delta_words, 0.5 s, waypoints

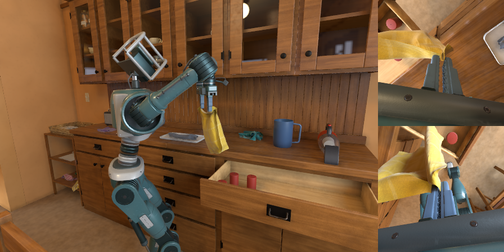R 105 130 1076, 1 100 0, 19 0 -98, 2. L 75 131 1250, 0 100 0, -14 0 99, 7. Base. Camera 599, -1 20 98, 100 3 0

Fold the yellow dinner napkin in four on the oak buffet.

R right 3 down 1 away 2 tipaway 0 close 2 L right 3 down 2 away 3 tipaway 0 close 1 B501501500
